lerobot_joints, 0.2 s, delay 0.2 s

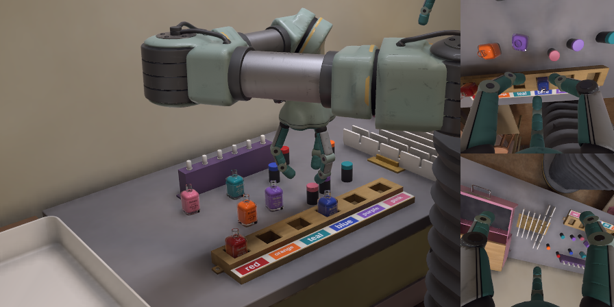R joints 108 32 -80 106 -117 131 121, 433 -130 300, 0 0 -100, 0 100 0, 142, tips 0 -82 147, 71 41 147, -71 41 147. L joints 91 50 -96 123 -124 103 -13, 413 218 95, 0 0 -100, 59 -81 0, 45, tips 0 31 147, 27 -16 147, -26 -15 147. Torso joints 308. Base. Camera -531 749 616, 85 -34 -41, -40 -91 -6
{"right_j1.pos": 108.3, "right_j2.pos": 32.2, "right_j3.pos": -79.8, "right_j4.pos": 106.5, "right_j5.pos": -116.6, "right_j6.pos": 131.1, "right_j7.pos": 120.7, "right_grip.pos": 100, "right_thumb_x.pos": 0.0, "right_thumb_y.pos": -81.8, "right_thumb_z.pos": 146.7, "right_index_x.pos": 70.7, "right_index_y.pos": 40.8, "right_index_z.pos": 146.7, "right_middle_x.pos": -70.7, "right_middle_y.pos": 40.8, "right_middle_z.pos": 146.7, "left_j1.pos": 91.3, "left_j2.pos": 49.6, "left_j3.pos": -95.6, "left_j4.pos": 122.6, "left_j5.pos": -124.0, "left_j6.pos": 103.1, "left_j7.pos": -12.8, "left_grip.pos": 32, "left_thumb_x.pos": 0.0, "left_thumb_y.pos": 30.6, "left_thumb_z.pos": 146.7, "left_index_x.pos": 26.8, "left_index_y.pos": -15.6, "left_index_z.pos": 146.6, "left_middle_x.pos": -26.1, "left_middle_y.pos": -15.0, "left_middle_z.pos": 146.7, "t1.pos": 308.1, "forward.pos": 0.0, "left.pos": 0.0, "turn_left.pos": 0.0}

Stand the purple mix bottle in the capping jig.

{"right_j1.pos": 108.4, "right_j2.pos": 32.2, "right_j3.pos": -79.7, "right_j4.pos": 106.5, "right_j5.pos": -116.6, "right_j6.pos": 131.1, "right_j7.pos": 120.8, "right_grip.pos": 100, "right_thumb_x.pos": 0.0, "right_thumb_y.pos": -81.8, "right_thumb_z.pos": 146.7, "right_index_x.pos": 70.7, "right_index_y.pos": 40.8, "right_index_z.pos": 146.8, "right_middle_x.pos": -70.7, "right_middle_y.pos": 40.8, "right_middle_z.pos": 146.8, "left_j1.pos": 92.1, "left_j2.pos": 49.7, "left_j3.pos": -99.0, "left_j4.pos": 108.5, "left_j5.pos": -121.8, "left_j6.pos": 99.4, "left_j7.pos": -34.6, "left_grip.pos": 32, "left_thumb_x.pos": 0.0, "left_thumb_y.pos": 30.6, "left_thumb_z.pos": 147.0, "left_index_x.pos": 26.9, "left_index_y.pos": -15.8, "left_index_z.pos": 146.9, "left_middle_x.pos": -26.5, "left_middle_y.pos": -15.4, "left_middle_z.pos": 146.8, "t1.pos": 308.0, "forward.pos": -0.3, "left.pos": 0.0, "turn_left.pos": 0.0}
